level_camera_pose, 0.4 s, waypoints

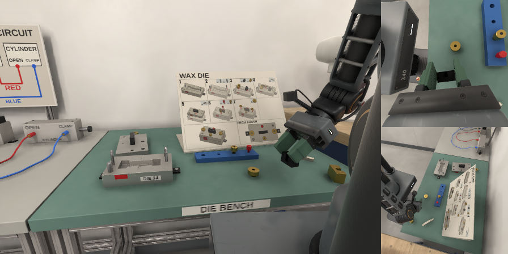R 243 198 428, -69 70 -19, -26 0 97, 38. Base. Camera 276, 0 30 95, 100 1 0
R561550357431570481474500597038 B500500500

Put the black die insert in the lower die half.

R521543360430570486480500598000
